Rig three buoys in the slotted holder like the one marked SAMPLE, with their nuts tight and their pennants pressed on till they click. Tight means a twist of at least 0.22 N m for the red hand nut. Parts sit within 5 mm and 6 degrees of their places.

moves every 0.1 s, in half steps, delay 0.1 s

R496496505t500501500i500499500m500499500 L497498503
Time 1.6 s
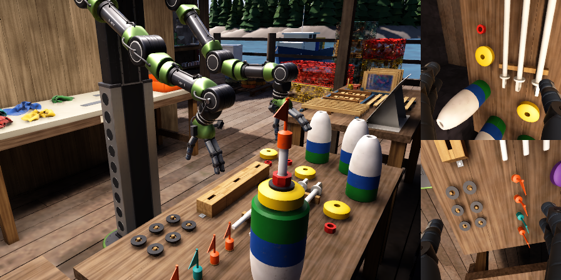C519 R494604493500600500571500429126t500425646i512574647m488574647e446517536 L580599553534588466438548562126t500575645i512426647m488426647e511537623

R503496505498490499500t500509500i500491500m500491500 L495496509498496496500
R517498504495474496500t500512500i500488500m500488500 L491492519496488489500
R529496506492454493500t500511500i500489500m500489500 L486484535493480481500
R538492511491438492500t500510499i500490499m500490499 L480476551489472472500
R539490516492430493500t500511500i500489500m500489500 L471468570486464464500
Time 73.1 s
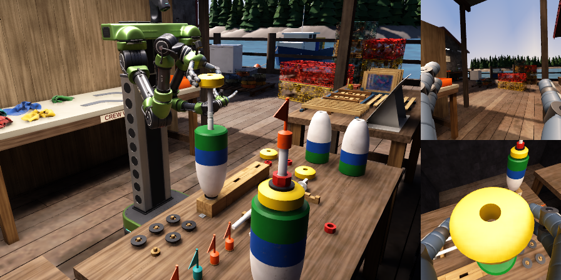C519 R499546542548553430418499443093t500445645i512554647m488555647e441596601 L524601782521462590598512483126t500575645i512426647m488426647e428616788

R499542502
R499562502
R499580502
R499600502
R499610504
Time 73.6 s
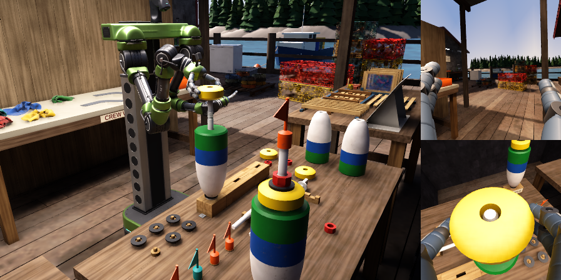C519 R499560542548553431418499443093t500445645i512554647m488555646e436606609 L524601782521462590598512483126t500575645i512426647m488426647e428616788

R499610504
R499600504
R499580502
R499560502t500514501i500490501m500489501
R499534502t500505500i500497500m500496500
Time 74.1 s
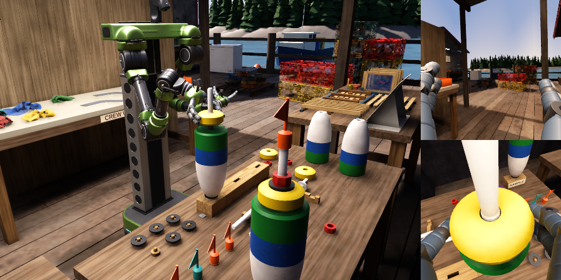C519 R499582543548553430418499443093t500445645i512555647m488555646e429618621 L524601782521462590598512483126t500575645i512426647m488426647e428616788

Rt500499500i500501500m500501500
R499500502500498500500t500498500i500502500m500502500
Rt500497500i500503500m500503500
Rt500496500i500504500m500504500
Rt500494500i500506500m500506500
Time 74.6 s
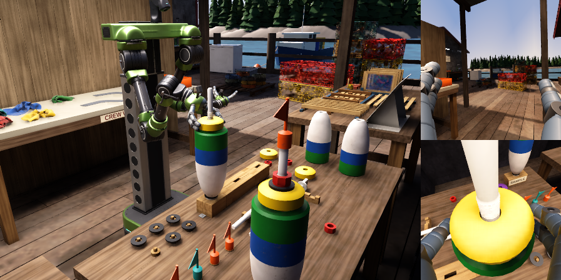C519 R499585542549553431419499442099t500442645i512558647m488558646e429618622 L524601782521462590598512483126t500575645i512426647m488426647e428616788

Ri500504500m500504500
Rt500497500
R496496507
R482480527
R465462549
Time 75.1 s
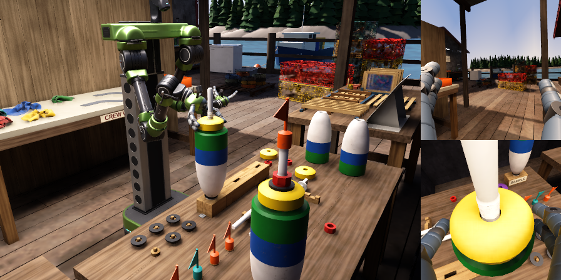C519 R499585543549553431419499442108t500437645i512562647m488562646e428618622 L524601782521462590598512483126t500575645i512426647m488426647e428616788

R454448566
R444450568t500505500i500496500m500495500
R424484548504504501500t500513500i500488500m500487500
R401526520507508501500t500513500
R384564497511514502500t500513500i500489500m500487500
